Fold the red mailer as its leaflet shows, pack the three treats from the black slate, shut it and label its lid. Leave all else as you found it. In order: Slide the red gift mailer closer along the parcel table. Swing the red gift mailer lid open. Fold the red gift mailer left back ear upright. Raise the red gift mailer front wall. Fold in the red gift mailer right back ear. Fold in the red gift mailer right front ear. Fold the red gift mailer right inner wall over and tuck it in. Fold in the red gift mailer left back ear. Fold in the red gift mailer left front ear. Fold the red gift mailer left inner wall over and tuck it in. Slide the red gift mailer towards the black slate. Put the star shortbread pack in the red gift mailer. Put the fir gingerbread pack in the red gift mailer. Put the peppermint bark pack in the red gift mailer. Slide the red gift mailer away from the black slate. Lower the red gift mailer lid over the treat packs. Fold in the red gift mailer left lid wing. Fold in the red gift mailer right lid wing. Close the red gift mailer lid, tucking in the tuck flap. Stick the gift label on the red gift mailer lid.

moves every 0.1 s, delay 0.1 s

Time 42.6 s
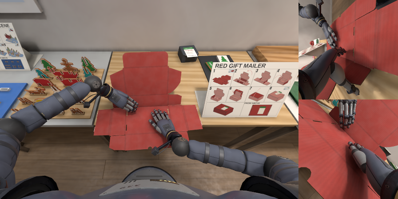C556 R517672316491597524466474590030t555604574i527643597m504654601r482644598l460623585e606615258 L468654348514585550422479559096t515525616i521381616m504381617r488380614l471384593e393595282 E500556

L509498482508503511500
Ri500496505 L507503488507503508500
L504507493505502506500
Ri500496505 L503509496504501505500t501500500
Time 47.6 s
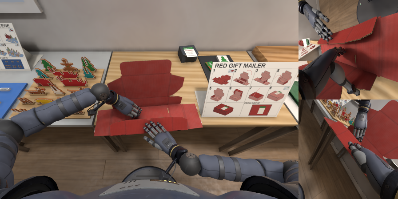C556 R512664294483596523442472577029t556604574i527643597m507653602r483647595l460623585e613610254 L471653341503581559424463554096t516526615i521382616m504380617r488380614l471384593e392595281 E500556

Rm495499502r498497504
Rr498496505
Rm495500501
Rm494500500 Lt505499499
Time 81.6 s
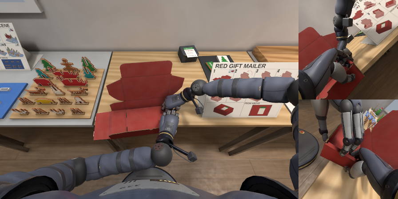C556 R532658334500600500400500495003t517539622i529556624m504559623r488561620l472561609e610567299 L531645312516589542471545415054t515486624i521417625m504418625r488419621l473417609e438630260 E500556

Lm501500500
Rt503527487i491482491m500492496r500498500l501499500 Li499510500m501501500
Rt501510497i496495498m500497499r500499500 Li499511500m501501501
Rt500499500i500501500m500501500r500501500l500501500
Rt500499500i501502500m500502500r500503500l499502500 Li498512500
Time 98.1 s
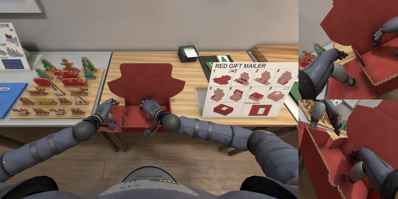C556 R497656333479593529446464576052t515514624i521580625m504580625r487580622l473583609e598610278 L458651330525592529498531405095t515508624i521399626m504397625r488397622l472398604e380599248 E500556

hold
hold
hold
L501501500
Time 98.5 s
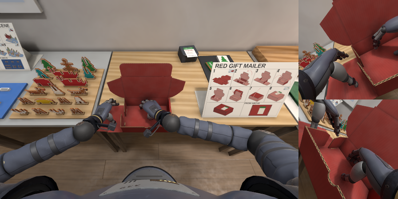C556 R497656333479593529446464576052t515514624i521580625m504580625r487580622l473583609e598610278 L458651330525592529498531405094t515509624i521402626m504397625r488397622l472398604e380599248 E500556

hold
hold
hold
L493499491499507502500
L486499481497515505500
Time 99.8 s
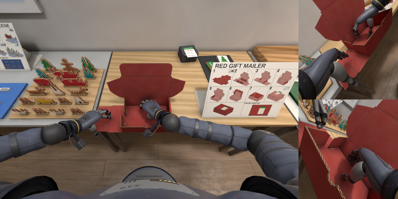C556 R497656333479593529446464576052t515514624i521580625m504580625r487580622l473583609e598610278 L445650312521597511447521417094t515508624i520402626m504397625r488397622l472398604e366569245 E500556

L486505492507514494500
L487506493509514492500
L487508493510512491500
L487510492511510490500
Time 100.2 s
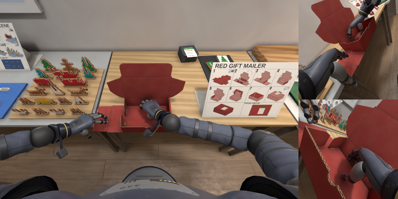C556 R497656333479593529446464576052t515514624i521580625m504580625r487580622l473583609e598610278 L439651308531594516433533434094t515508624i520402626m504397625r488397622l472398604e365565242 E500556

L486516488512507489500e503517489
L485521484513503489500
L484525480513499488500
L484525481514497488500
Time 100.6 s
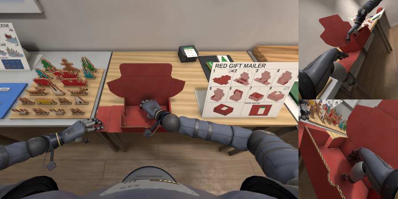C556 R497656333479593529446464576052t515514624i521580625m504580625r487580622l473583609e598610278 L434657303547584528433554449094t515508624i520402626m504397625r488397622l472398604e366571237 E500556

L488525482513495488500
L492523485512493489500
L497520490511490492500
L501518494510487493500
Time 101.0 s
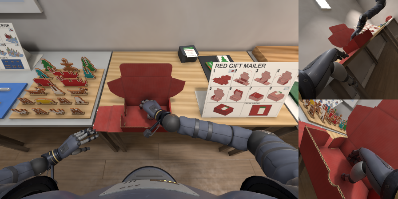C556 R497656333479593529446464576052t515514624i521580625m504580625r487580622l473583609e598610278 L429667296557567547448574457094t515508624i520402626m504397625r488397622l472398604e371585230 E500556

L505516497509485494500
L506515499508484494500
L506515499508484494500
L506515500509484494500
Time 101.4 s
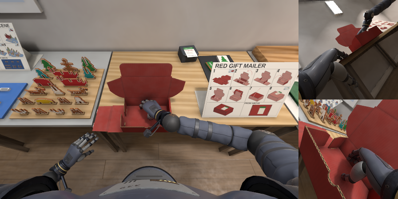C556 R497656333479593529446464576052t515514624i521580625m504580625r487580622l473583609e598610278 L429673295551554567465584459094t515508624i520402626m504397625r488397622l472398604e380599223 E500556

L507515500509485495500
L506515502508485495500
L506513506508486495500
L506511510507487495500
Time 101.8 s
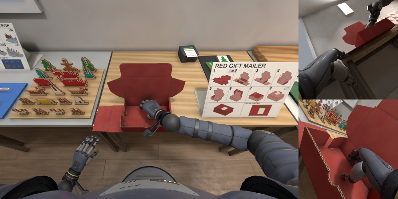C556 R497656333479593529446464576052t515514624i521580625m504580625r487580622l473583609e598610278 L431679295538540583481592464094t515508624i520402626m504397625r488397622l472398604e394612218 E500556

L505508518505490496500
L504505524504494498500
L502503529503496499500
L502503529503497499500
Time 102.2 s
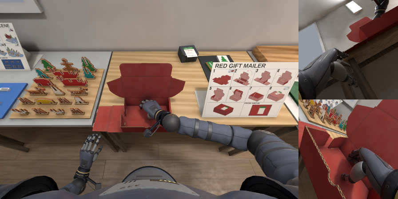C556 R497656333479593529446464576052t515514624i521580625m504580625r487580622l473583609e598610278 L433682302527530592492595471094t515508624i520402626m504397625r488397622l472398604e406621221 E500556

L502502519
hold
hold
hold
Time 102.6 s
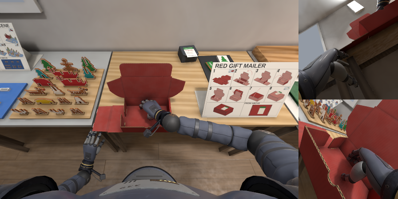C556 R497656333479593529446464576052t515514624i521580625m504580625r487580622l473583609e598610278 L434683310525527593493596474094t515508624i520402626m504397625r488397622l472398604e409624226 E500555

hold
L499484501t500496500i501498499m500505500r500504500l500503502
L499467502t500488500i501506499m500512500r500512500l501509504
L501460501500502500500t500489500m500512500r500512500l501509504
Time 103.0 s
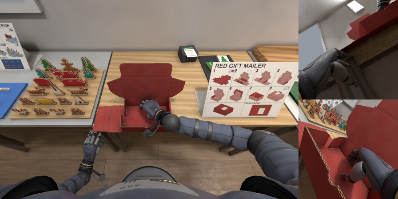C556 R497656333479593529446464576052t515514624i521580625m504580625r487580622l473583609e598610278 L433680310525527593493596473092t515507624i521402627m504399625r488399622l472399604e407623224 E500556

L505459502499504500500t500490499i500506498m500512500r500511500l500508503
L508460503498507501500t500489500i500508499m500512500r500512500l500510502e467472492
Rt500495501 L510462503496511502500t500494500i500511500m500505500r500505500
L512465503494515502500t500495500i500505500m500505500r500505500l500506500
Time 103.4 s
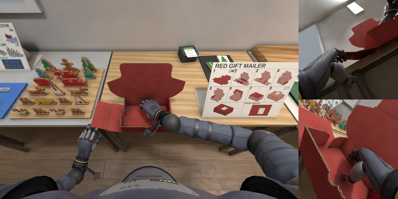C556 R497656333479593529446464576052t515514624i521580625m504580625r487580622l473583609e598610278 L435663311529530591491596472063t515493624i521412625m504416625r488415622l472412609e394612217 E500556

L513467505493517503500t500496500i500504500r500503500l500503500
L512472506493518504500m500501500
Rt500494500 L511478507494518504500t501486498i500508499m500504499
L510483509495518504500t501476496i500512498m500507499
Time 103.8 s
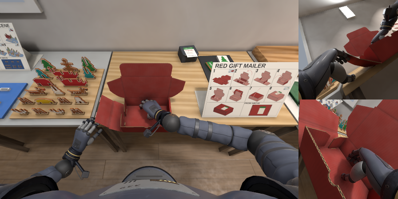C556 R497656333479593529446464576051t515514625i521580625m504580625r487580622l473583609e598610278 L442649311548540578479592466051t515487624i521421625m504420625r488420622l473418609e380598222 E500556

L510486510495518505500t500502500i500497500m500500501
L510487511494518505500i500491501m500497501
L510487511494518505500t499514502i500488501
L510488512495518505500i500492501
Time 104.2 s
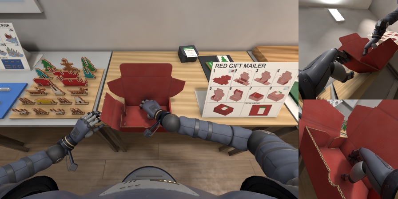C556 R497656333479593529446464576052t515514624i521580625m504580625r487580622l473583609e598610278 L447643314563549560463587467042t516480624i521424625m504422626r488420622l473418609e373589232 E500556

L510489514496518505500
Rt500494500 L511491516497518505500
L512493517497519506500
L512493518497519506500i500499500
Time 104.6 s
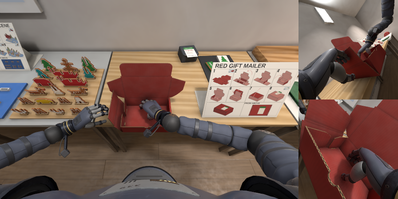C556 R497656333479593529446464576052t515514624i521580625m504580625r487580622l473583609e598610278 L451639319572558538449582474051t515486624i521418626m504421626r488420622l473418609e371585243 E500556

L512493519497518506500
L514494521497518506500i501500499
L515496522498518506500i501501499
L520500519499515505500
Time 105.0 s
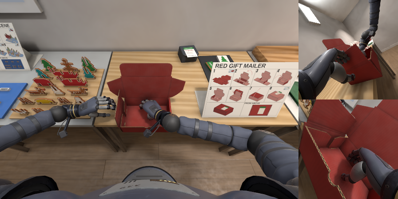C556 R497656333479593529446464576052t515514624i521580625m504580625r487580622l473583609e598610278 L457636325574565515436576487051t515486624i521418626m504421626r488420622l473418609e374586258 E500556

L524504516499511505500i500501500
Rt501494501 L524507511499506505500
L520508507500502505500
L514508504500500505500i499499501
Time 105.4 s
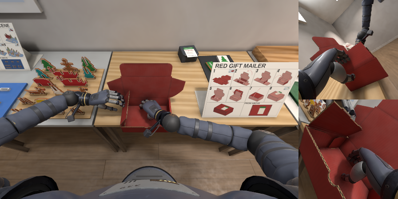C556 R497656333479593529446464576052t515514624i521580625m504580625r487580622l473583609e598610278 L466637331571571501429571498050t515486624i522421625m504421625r488420622l473418609e381589271 E500556

L508507503500499506500
L505508502500499506500i499499500
L505508502500500507500i500501500m499498501
L506510502499500507500
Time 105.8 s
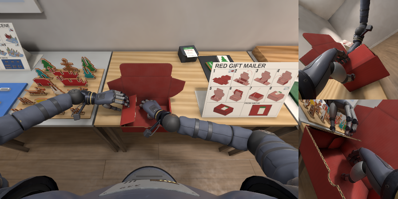C556 R497656333479593529446464576052t515514625i521580625m504580625r487580622l473583609e598610278 L469640332565576502424565498050t515486624i521420626m505421625r488420622l473418609e383589273 E500556

L507509503499500508500
L507509502499500511500
L506508501500500515500m500499500
L505507501500500517500
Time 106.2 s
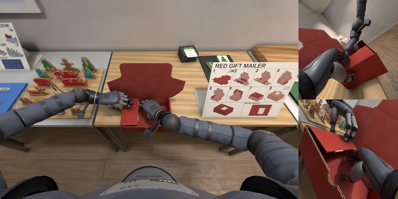C556 R497656333479593529446464576052t515514625i521580625m504580625r487580622l473583609e598610278 L472644333555584501416555498050t515486624i521421626m504420626r488420622l473418609e384587276 E500556

Rt500493500 L505506501499500519500
L506507501499500520500
L506508501499500520500i500499500m500501500
L504511501499500519500
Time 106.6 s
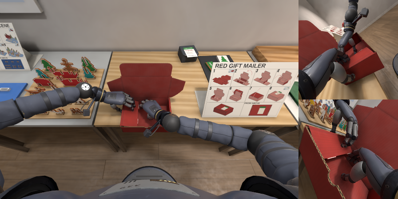C556 R497656333479593529446464576052t515514625i521580625m504580625r487580622l473583609e598610278 L473647333530595501405530498051t515486624i521421626m504419625r488420622l473418609e384579284 E500556

L502515501500500517500
Rt500493500 L501519501500500511500m500502500
L499521501
L498515501i500501499
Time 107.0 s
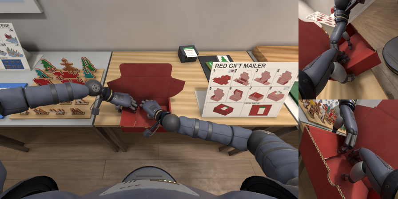C556 R497656333479593529446464576052t515514624i521580625m504580625r487580622l473583609e598610278 L473653333508600501400508498051t515486624i521420626m504420625r488420622l473418609e389573292 E500556

L499506501
hold
Rt500493500
Lt500496500i500504501r500504500l500503500
L498501501t500495500r500505500l500504500
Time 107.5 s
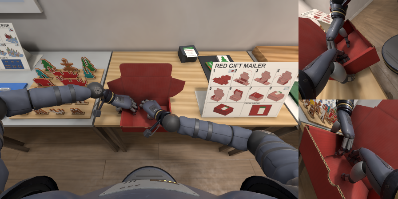C556 R497656333479593529446464576052t515514624i521580625m504580625r487580622l473583609e598610278 L473656333507600500400507498050t515486624i521420625m504420625r488420622l473418609e390575292 E500556

L497502501500500501500t500495500i500499500m501500500r500505500l500504500
L497502501500500502500t500496500r499500500l500504500
L497502501t500496500l500504500
L497501501500501501500t500496500l500504500
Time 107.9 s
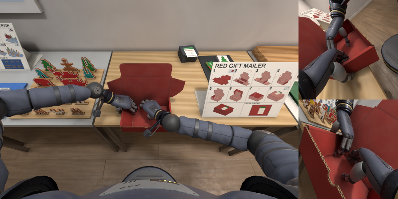C556 R497656333479593529446464576052t515513624i521580625m504580625r487580622l473583609e598610278 L472657333506600500400506498045t515481625i521421625m504420625r488423622l473423609e390575292 E500556

L497502501499501501500t500496500m499500500r500501500l500504500
L497502501499501502500t500496500l500505500
R501503500 L497502500t500496500l500505500
R502486497500500499500t499494501 L497501500500500501500t500496500l500500499
